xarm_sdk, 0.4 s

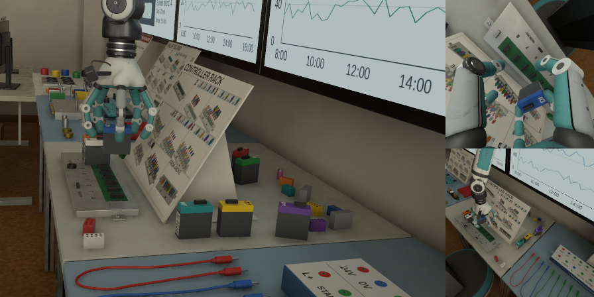R 277 -99 915, 0 -5 -100, 9 99 -5, 94, tips 0 -54 147, 51 -16 146, 34 44 147, -34 44 147, -51 -16 146. Base. Camera 124 -1185 1160, 32 92 -24, 95 -31 9
arm.set_servo_cartesian([277.0, -99.3, 915.0, -176.9, 0.2, 174.8])
arm.set_gripper_position(503)
arm.move_thumb(0.0, -53.7, 146.7)
arm.move_index(50.6, -16.5, 146.4)
arm.move_middle(33.9, 43.6, 146.6)
arm.move_ring(-33.9, 43.7, 146.8)
arm.move_little(-50.5, -16.5, 146.4)
base.move(0.0, 0.0, 0.0)

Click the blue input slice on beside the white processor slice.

arm.set_servo_cartesian([262.5, -36.3, 893.5, -170.9, -0.1, 181.4])
arm.set_gripper_position(421)
arm.move_thumb(0.0, -53.8, 146.7)
arm.move_index(50.6, -16.2, 146.7)
arm.move_middle(8.0, 40.6, 142.6)
arm.move_ring(-7.9, 39.7, 141.8)
arm.move_little(-50.8, -17.0, 146.5)
